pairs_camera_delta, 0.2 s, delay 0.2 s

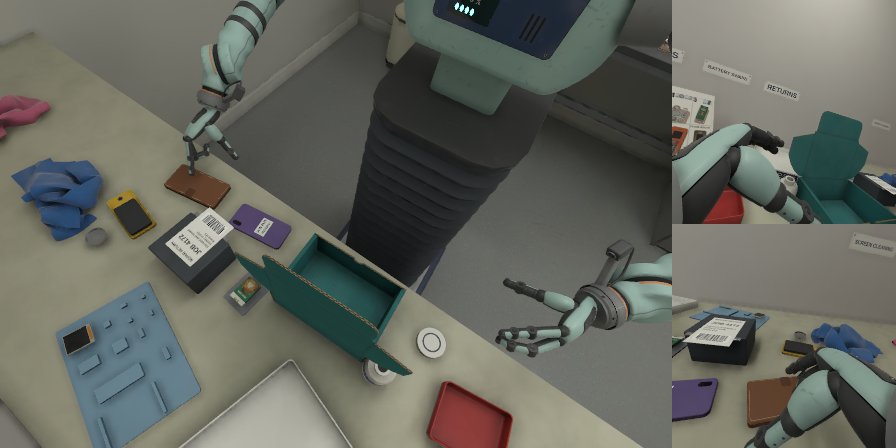R -268 -131 703, 23 84 49, -87 40 -28, 60, tips 13 -11 103, 13 88 104, 5 36 63. L 254 125 477, -90 -16 42, 42 -61 67, 81, tips 13 10 103, 18 -89 104, 3 -89 105. Base. Camera 638, 6 -47 -88

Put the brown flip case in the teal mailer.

R: position x=-30 y=+6 z=-1 rotation rx=+7.7 ry=-8.7 rz=-12.6 thumb thumb_x=+0 thumb_y=+0 thumb_z=+0 index index_x=+1 index_y=+1 index_z=+0 middle middle_x=+0 middle_y=+0 middle_z=+0 | L: position x=+0 y=+0 z=+0 | base forward=+0 left=+0 turn_left=+0.0
